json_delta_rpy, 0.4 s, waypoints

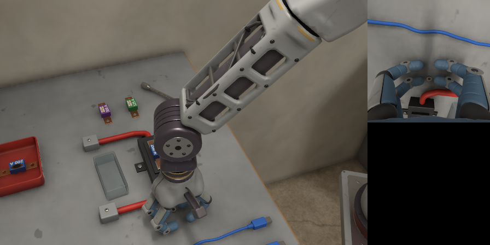R 756 130 -3, 0 0 -100, 73 68 0, 19, tips 18 -17 131, 18 18 131, -18 18 131, -18 -18 130. Base. Camera 643 572 715, 16 -69 -70, -97 -23 0

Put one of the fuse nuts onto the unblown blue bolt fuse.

{"arm": {"position": {"x": 0.1, "y": 0.0, "z": -1.3}, "grip": 0.04, "thumb": {"thumb_x": 0.0, "thumb_y": 6.4, "thumb_z": -0.1}, "index": {"index_x": 0.0, "index_y": -8.3, "index_z": -0.1}, "middle": {"middle_x": 0.0, "middle_y": -8.3, "middle_z": -0.1}, "ring": {"ring_x": 0.0, "ring_y": 8.2, "ring_z": -0.1}}, "base": {"forward": 0.0, "left": 0.1, "turn_left": 0.0}}
